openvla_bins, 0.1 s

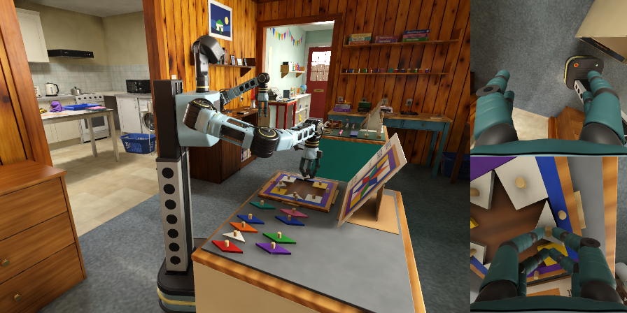R 341 82 1166, 0 95 31, 74 -21 64, 7, tips 19 -12 130, 19 12 130, -19 6 128, -19 -6 128. L 177 -277 1631, 0 95 31, -6 31 -95, 112, tips 19 66 131, 19 -66 131, -19 -66 131, -19 66 131. Base. Camera 504, 0 -95 -31

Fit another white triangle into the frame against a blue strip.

128 131 129 128 128 128 0 128 128 128 128 128 128 128 128 128 128 128 128 128 128 128 128 128 128 255 128 128 128 128 128 128 128 128 128 128 128 128 128 128 128
